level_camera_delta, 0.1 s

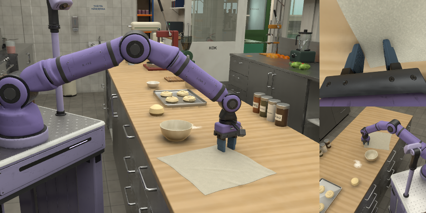R 272 518 1231, 0 100 -1, -87 0 -49, 40. Camera 1431, 0 27 96, 100 -1 0

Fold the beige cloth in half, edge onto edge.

R497506499500500500490
